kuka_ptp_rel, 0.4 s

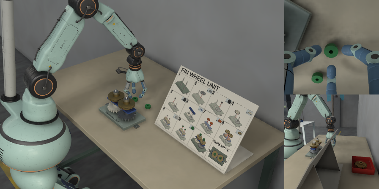R joints 9 22 113 3 37 -12, 423 -72 892, 0 1 -100, 100 1 0, 41, tips 0 -29 147, 25 14 147, -25 14 147. Torso joints 254. Base. Camera -530 -1317 1883, 53 66 -54, 78 -62 1

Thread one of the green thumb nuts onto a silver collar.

PTP_REL {A1 0.12, A2 2.38, A3 0.51, A4 0.25, A5 -2.90, A6 -0.41}
GRIP(28.8)
SET_thumb({thumb_x 0.0, thumb_y 7.3, thumb_z 0.0})
SET_index({index_x -4.6, index_y -2.4, index_z -0.3})
SET_middle({middle_x 5.7, middle_y -3.2, middle_z 0.0})
